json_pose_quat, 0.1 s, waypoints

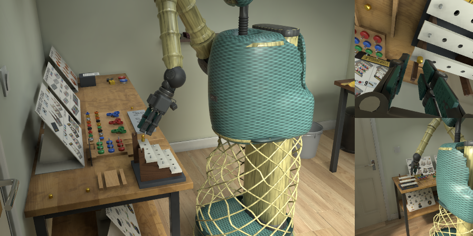R 574 102 159, 55 -6 -83, 12 99 1, 29. Base. Camera 1031 1366 711, -40 -84 -36, -90 44 -3
{"arm": {"position": [0.574, 0.102, 0.159], "rotation": [0.288, 0.060, 0.956, -0.015], "gripper": 0.029}, "base": [0.000, 0.000, 0.000]}

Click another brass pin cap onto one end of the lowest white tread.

{"arm": {"position": [0.545, 0.066, 0.143], "rotation": [0.238, -0.022, 0.971, 0.008]}, "base": [0.000, 0.000, -0.001]}
